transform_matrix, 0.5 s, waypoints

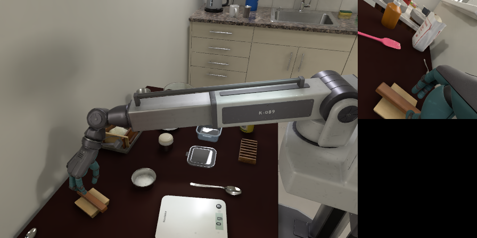R 703 387 91, -1 1 -100, 21 98 0, 32, tips 14 24 121, 24 71 123, 6 71 123, -9 31 78, -18 32 70. Base. Camera 203 786 768, 32 -74 -58, -92 -40 0
matrix: -0.978 0.206 -0.007 0.703 0.206 0.978 0.006 0.387 0.008 0.004 -1.000 0.091; gripper: 0.032; thumb: 0.014 0.024 0.121; index: 0.024 0.071 0.123; middle: 0.006 0.071 0.123; ring: -0.009 0.031 0.078; little: -0.018 0.032 0.070
base: 0.000 0.000 0.000

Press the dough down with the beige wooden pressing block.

matrix: -0.976 0.219 -0.006 0.697 0.219 0.976 0.004 0.398 0.007 0.002 -1.000 0.038; thumb: 0.015 0.024 0.121; index: 0.024 0.070 0.124; middle: 0.006 0.072 0.123
